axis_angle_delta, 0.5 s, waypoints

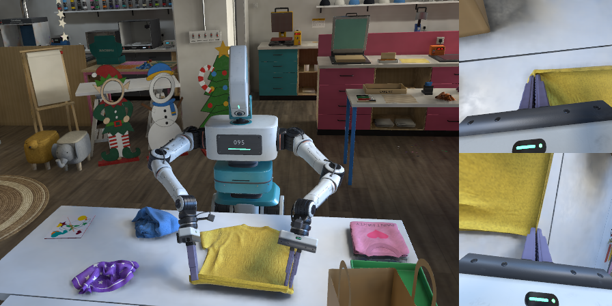R 736 -80 808, 57 21 -80, 82 0 58, 3. L 738 241 808, 57 -19 -80, -6 -98 19, 3. Base. Camera 1919 276 1725, -92 -17 -35, -16 99 -4

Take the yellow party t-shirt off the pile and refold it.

right position: 1.8 -0.1 -1.7; rotation: 0.00 0.27 -0.96 0.4; gripper: 0.1
left position: 1.6 0.0 -1.7; rotation: 0.18 0.19 0.96 2.9; gripper: 0.0
base: 0.0 0.0 0.0
